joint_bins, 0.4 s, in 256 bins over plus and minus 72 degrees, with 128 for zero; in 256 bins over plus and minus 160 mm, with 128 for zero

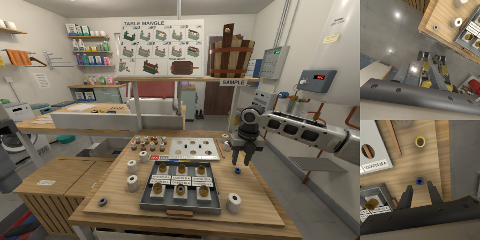R joints 84 61 -81 94 88 -94 47, 464 -334 68, 0 1 -100, -24 -97 -1, 38. L joints 152 59 -117 120 -51 100 -123, 305 242 266, 0 1 -100, 0 -100 -1, 50. Torso joints 406. Base. Head -11 23. Camera 131 -17 424, 90 -17 -40, -19 -98 0

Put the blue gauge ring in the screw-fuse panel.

128 128 128 128 127 128 128 87 128 128 128 128 128 128 128 115 127 128 128 128 128 128
